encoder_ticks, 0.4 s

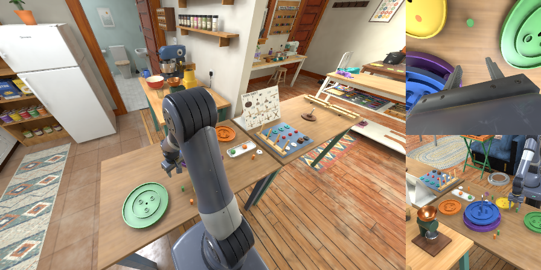R joints -5 34 104 1 37 -13, 458 39 96, 8 2 -100, -30 95 -1, 57. Torso joints 516. Base. Head -30 42. Camera 14 112 749, 64 -37 -67, -49 -87 0
1990,2435,3235,2061,2466,1897,57,516,0,0,2048,1711,2527

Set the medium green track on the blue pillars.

1836,2497,3187,2051,2504,1953,57,516,0,0,2048,1712,2527
